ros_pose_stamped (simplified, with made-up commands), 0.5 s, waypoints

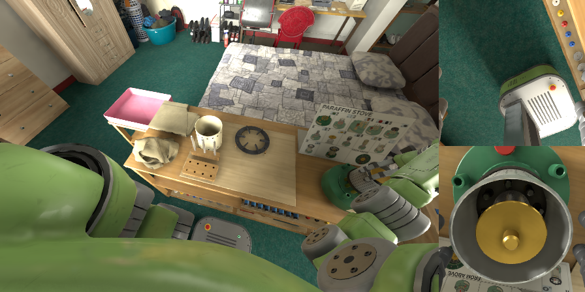R 473 -556 226, 0 0 -100, -26 96 0, 126, tips 19 -71 147, 18 71 147, -18 71 147, -18 -70 147. L 84 527 50, 0 0 -100, 87 -50 0, 126, tips 18 74 147, 18 -74 147, -18 -74 147, -18 74 147. Base. Camera 99 17 780, 51 14 -85, 26 -97 0
right_pose: {position: {x: 0.4731, y: -0.5565, z: 0.2256}, orientation: {x: -0.132, y: 0.991, z: -0.002, w: 0.001}}
right_gripper: {position: 0.1257}
right_thumb: {thumb_x: 0.0187, thumb_y: -0.0712, thumb_z: 0.1472}
right_index: {index_x: 0.0184, index_y: 0.0705, index_z: 0.1469}
right_middle: {middle_x: -0.0184, middle_y: 0.0706, middle_z: 0.1467}
right_ring: {ring_x: -0.0184, ring_y: -0.0704, ring_z: 0.1466}
left_pose: {position: {x: 0.0836, y: 0.5266, z: 0.0499}, orientation: {x: -0.865, y: -0.502, z: -0.002, w: 0.001}}
left_gripper: {position: 0.1261}
left_thumb: {thumb_x: 0.0184, thumb_y: 0.0740, thumb_z: 0.1466}
left_index: {index_x: 0.0184, index_y: -0.0741, index_z: 0.1465}
left_middle: {middle_x: -0.0184, middle_y: -0.0741, middle_z: 0.1465}
left_ring: {ring_x: -0.0184, ring_y: 0.0741, ring_z: 0.1465}
base: {forward: 0.0000, left: 0.0000, turn_left: 0.000}

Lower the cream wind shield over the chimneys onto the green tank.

right_pose: {position: {x: 0.4726, y: -0.5562, z: 0.2530}, orientation: {x: -0.132, y: 0.991, z: -0.002, w: 0.000}}
right_gripper: {position: 0.1255}
right_thumb: {thumb_x: 0.0187, thumb_y: -0.0703, thumb_z: 0.1472}
right_index: {index_x: 0.0184, index_y: 0.0704, index_z: 0.1470}
right_middle: {middle_x: -0.0184, middle_y: 0.0705, middle_z: 0.1468}
left_pose: {position: {x: 0.0835, y: 0.5268, z: 0.0498}, orientation: {x: -0.865, y: -0.502, z: -0.001, w: 0.001}}
